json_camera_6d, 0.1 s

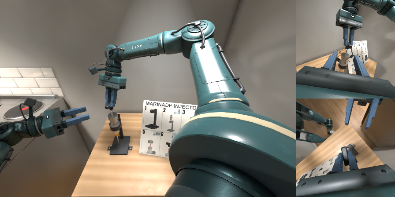R -166 22 485, -16 97 20, -89 -22 39, 17. L -255 59 442, 80 -24 55, 60 41 -69, 50. Base. Head -49 32. Camera 1352, 0 -85 -52
{"right": {"position": [-0.166, 0.022, 0.485], "rotation": [-0.425, 0.114, -0.898, -0.892, -0.224, 0.393], "gripper": 0.017}, "left": {"position": [-0.255, 0.059, 0.442], "rotation": [0.066, -0.879, -0.471, 0.596, 0.414, -0.688], "gripper": 0.050}, "base": [0.000, 0.000, 0.000], "head": [-0.855, 0.552]}

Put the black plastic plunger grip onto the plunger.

{"right": {"position": [-0.167, 0.025, 0.485], "rotation": [-0.425, 0.114, -0.898, -0.891, -0.224, 0.394], "gripper": 0.000}, "left": {"position": [-0.255, 0.059, 0.442], "rotation": [0.066, -0.879, -0.472, 0.596, 0.414, -0.688], "gripper": 0.050}, "base": [0.000, 0.000, 0.000], "head": [-0.854, 0.552]}
